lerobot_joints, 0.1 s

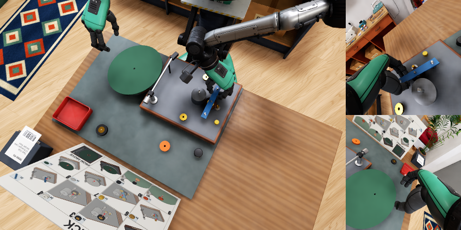R joints 103 75 -76 133 -109 86 -118, 442 -231 1050, 0 0 -100, 100 -8 0, 50, tips 15 14 124, 24 79 125, 6 79 125, -10 40 66, -22 39 60. L joints 127 28 -123 113 -87 97 -16, 438 152 930, 6 -3 -100, -8 -100 2, 15, tips 15 -29 124, 23 -59 125, 6 -59 125, -10 -40 61, -21 -40 55. Torso joints 231. Base. Camera 745 163 1588, -25 -18 -95, -40 92 -6
{"right_j1.pos": 103.0, "right_j2.pos": 75.4, "right_j3.pos": -75.7, "right_j4.pos": 133.3, "right_j5.pos": -108.9, "right_j6.pos": 85.7, "right_j7.pos": -118.4, "right_grip.pos": 52, "right_thumb_x.pos": 15.3, "right_thumb_y.pos": 14.5, "right_thumb_z.pos": 124.4, "right_index_x.pos": 23.8, "right_index_y.pos": 79.3, "right_index_z.pos": 125.1, "right_middle_x.pos": 6.1, "right_middle_y.pos": 79.2, "right_middle_z.pos": 125.4, "right_ring_x.pos": -9.7, "right_ring_y.pos": 40.2, "right_ring_z.pos": 66.0, "right_little_x.pos": -21.5, "right_little_y.pos": 39.3, "right_little_z.pos": 59.8, "left_j1.pos": 126.5, "left_j2.pos": 27.5, "left_j3.pos": -123.3, "left_j4.pos": 113.5, "left_j5.pos": -87.1, "left_j6.pos": 96.7, "left_j7.pos": -16.4, "left_grip.pos": 16, "left_thumb_x.pos": 15.2, "left_thumb_y.pos": -29.1, "left_thumb_z.pos": 124.1, "left_index_x.pos": 23.3, "left_index_y.pos": -59.2, "left_index_z.pos": 125.2, "left_middle_x.pos": 5.8, "left_middle_y.pos": -59.1, "left_middle_z.pos": 124.8, "left_ring_x.pos": -9.7, "left_ring_y.pos": -39.9, "left_ring_z.pos": 60.8, "left_little_x.pos": -20.8, "left_little_y.pos": -40.1, "left_little_z.pos": 54.8, "t1.pos": 231.2, "forward.pos": 0.0, "left.pos": 0.0, "turn_left.pos": 0.0}

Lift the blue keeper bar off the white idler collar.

{"right_j1.pos": 103.0, "right_j2.pos": 75.4, "right_j3.pos": -75.7, "right_j4.pos": 133.3, "right_j5.pos": -108.9, "right_j6.pos": 85.7, "right_j7.pos": -118.4, "right_grip.pos": 52, "right_thumb_x.pos": 15.4, "right_thumb_y.pos": 14.1, "right_thumb_z.pos": 124.4, "right_index_x.pos": 23.8, "right_index_y.pos": 79.5, "right_index_z.pos": 125.1, "right_middle_x.pos": 6.1, "right_middle_y.pos": 79.4, "right_middle_z.pos": 125.4, "right_ring_x.pos": -9.8, "right_ring_y.pos": 40.2, "right_ring_z.pos": 66.1, "right_little_x.pos": -21.3, "right_little_y.pos": 39.3, "right_little_z.pos": 59.9, "left_j1.pos": 127.4, "left_j2.pos": 29.0, "left_j3.pos": -123.2, "left_j4.pos": 115.9, "left_j5.pos": -88.7, "left_j6.pos": 95.6, "left_j7.pos": -14.0, "left_grip.pos": 0, "left_thumb_x.pos": 16.7, "left_thumb_y.pos": -45.2, "left_thumb_z.pos": 119.1, "left_index_x.pos": 22.2, "left_index_y.pos": -50.9, "left_index_z.pos": 122.3, "left_middle_x.pos": 5.5, "left_middle_y.pos": -52.5, "left_middle_z.pos": 121.4, "left_ring_x.pos": -9.7, "left_ring_y.pos": -40.4, "left_ring_z.pos": 58.1, "left_little_x.pos": -20.9, "left_little_y.pos": -39.7, "left_little_z.pos": 53.1, "t1.pos": 231.2, "forward.pos": 0.0, "left.pos": -0.1, "turn_left.pos": 0.0}
